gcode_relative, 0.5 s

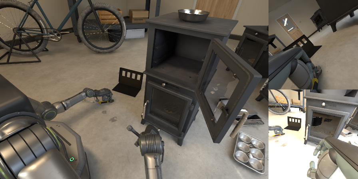R 459 -351 264, 0 43 -90, 100 0 0, 11, tips 21 35 128, 21 76 130, 8 52 89, -12 48 78, -26 46 71. L 791 199 23, 37 -10 -93, -89 24 -38, 0, tips 25 -52 95, 21 -57 148, 7 -52 89, -12 -48 78, -27 -46 71. Camera 55 -580 921, 66 46 -59, 59 -81 3

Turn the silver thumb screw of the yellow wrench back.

T1 G91 G1 X0.0 Y0.0 Z0.0 A0.0 B0.0 C0.0 S11.1
T2 G91 G1 X-4.7 Y4.1 Z1.2
T2 M100 (index) 0.1 -1.2 -0.2
